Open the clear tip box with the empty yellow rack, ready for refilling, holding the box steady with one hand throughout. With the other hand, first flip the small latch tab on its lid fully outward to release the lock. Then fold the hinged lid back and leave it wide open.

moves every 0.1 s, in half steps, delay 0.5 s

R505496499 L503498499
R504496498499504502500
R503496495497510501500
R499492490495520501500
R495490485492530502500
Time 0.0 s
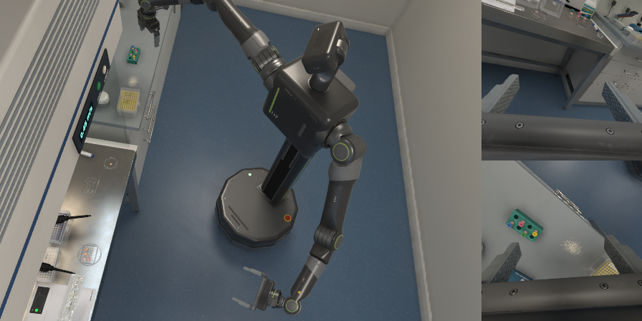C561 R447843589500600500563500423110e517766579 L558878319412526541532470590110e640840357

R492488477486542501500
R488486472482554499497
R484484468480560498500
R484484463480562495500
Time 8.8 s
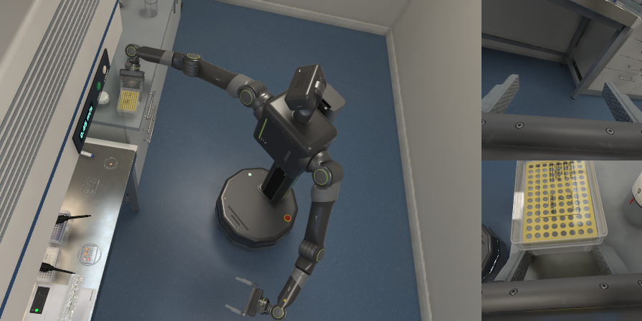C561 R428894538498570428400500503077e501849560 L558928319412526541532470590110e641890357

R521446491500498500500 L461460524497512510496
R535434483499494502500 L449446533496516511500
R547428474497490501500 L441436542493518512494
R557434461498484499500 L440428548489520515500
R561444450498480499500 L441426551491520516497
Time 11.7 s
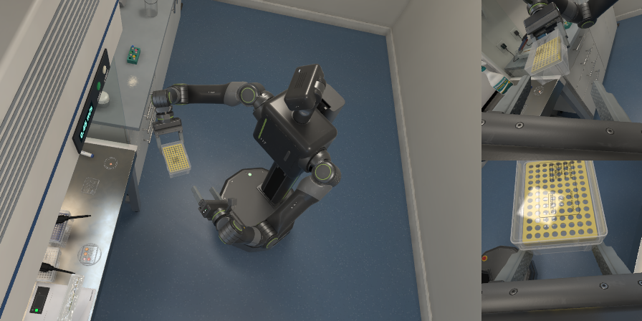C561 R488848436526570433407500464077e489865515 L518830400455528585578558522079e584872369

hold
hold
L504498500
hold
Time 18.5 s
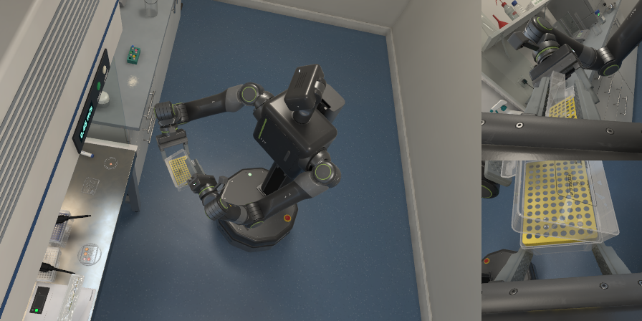C561 R492845426529569434409500459077e490867501 L503821419455505589572561533031e573873387

L470484485521500452500
L470488485521500452500
L470490485520500454500
L470494485520500454500
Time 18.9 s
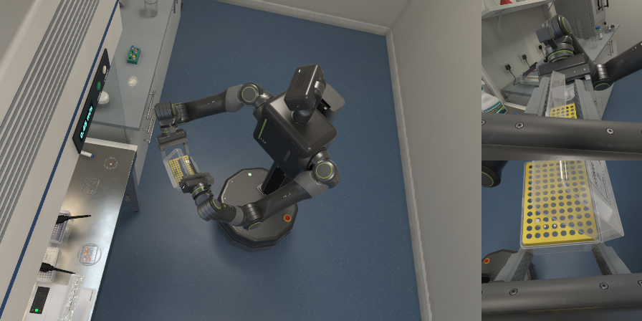C561 R492845426529570434409500459077e490867501 L497816417457506590586533539031e570866384

L470498485520500454500
L470502485520500454500
L471506486519500455500
L473508487519500455500
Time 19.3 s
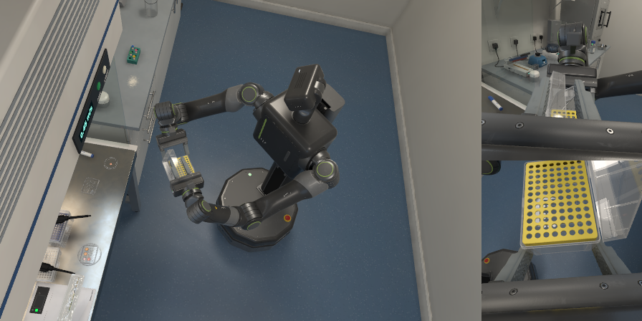C561 R492845426530570435409500459077e489866501 L490813413459506591591495541031e567857380

L475510488518500457500
L478512490518502462500
L484512491515500467500
L492508493510500475500
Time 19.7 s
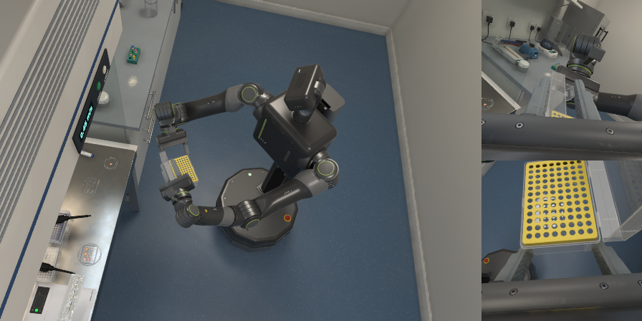C561 R492845426530569434409500459077e489866501 L482814410461506592583459538031e564848379

L498504496506500485500
hold
hold
L506496501501500498500
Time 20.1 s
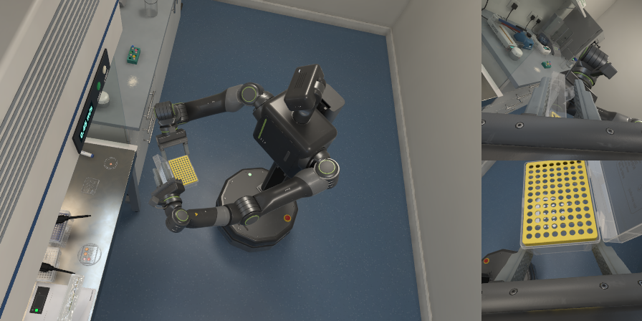C561 R492845426529569434409500459077e489866502 L475816407463505593567432530031e562839379

hold
hold
L509496501500500500523
hold
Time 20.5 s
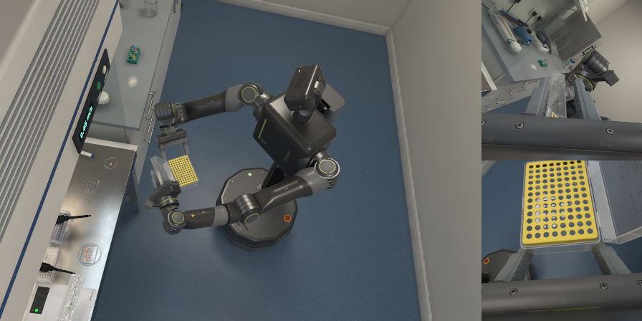C561 R492845426530569434409500459077e489866501 L474818406463504593561425527031e561835380

hold
hold
L506500501
hold
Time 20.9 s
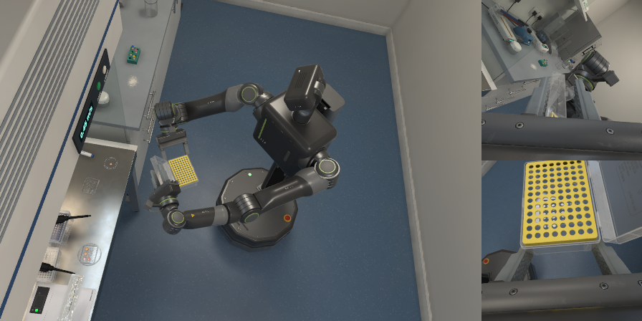C561 R492845426530569434409500459077e489866502 L473818406463505593560425527031e561834380

L507498500
L512498491
L518498476
L527498453
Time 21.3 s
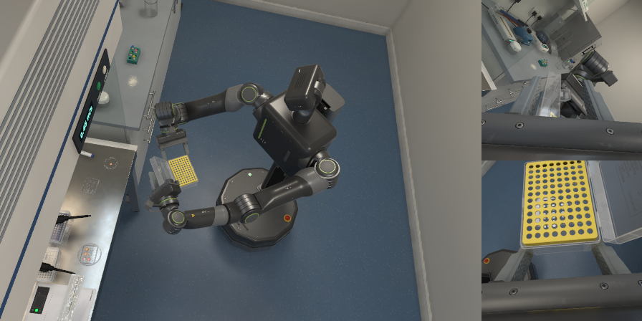C561 R492845426529570434409500459077e489866502 L474817406463505593560425527054e561835379

R502498501 L538496439498500503510
R497500510500504500500 L550496437496500511500
R489504524500506500500 L560498444493500517522
R477508544502510501500 L566500457490500522500
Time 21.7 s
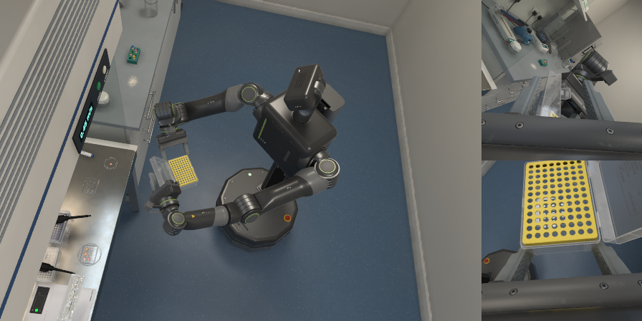C561 R492845426529569434409500459077e489866501 L475817404464505593560425527054e561834378

R468514564502512501500 L566502469489502524526
R465518581500512500500 L551502479492502518500
R465520593 L535500488495500513500
R475520596500498500500 L519498495
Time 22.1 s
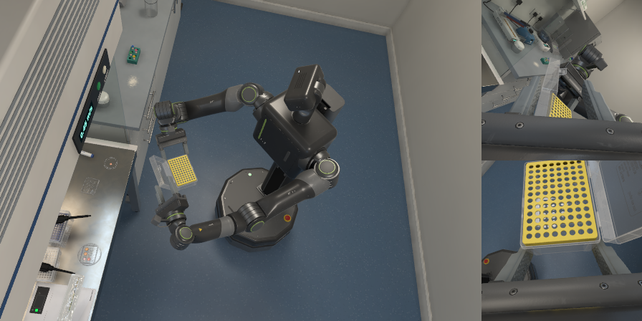C561 R491846427528570434408500461077e489866503 L482817391463505593564429529054e565836372

R486520596497490501500
R496520595496482500500
R504518593495476497500
R510518591493470496500
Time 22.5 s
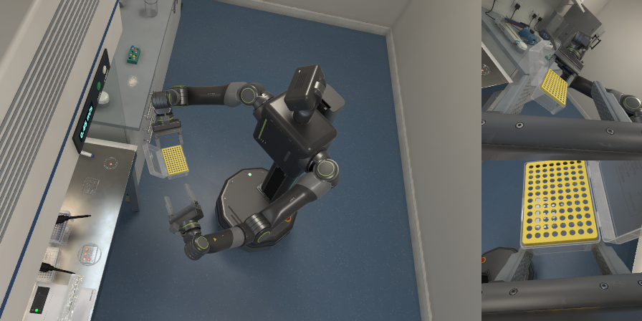C561 R484849442523570432405500468077e489863524 L494818385462506592574441534080e572846365

R515518590493468496500
R518516589495468497500
R515516590495468497500
R512518592493468496500
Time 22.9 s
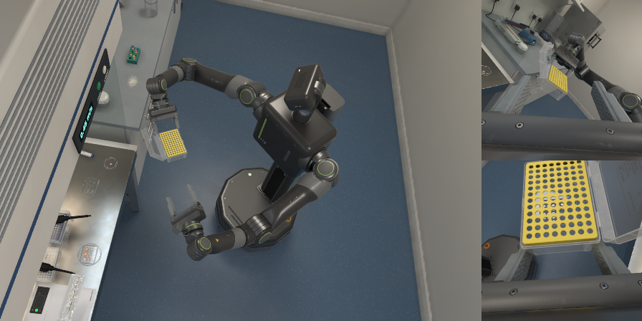C561 R480854463530568433409500459077e497850554 L495818384462506592574443534080e574848364

R508520595496472495500
R498520596498480496500
R488520592498490496500
R474520585498502499500
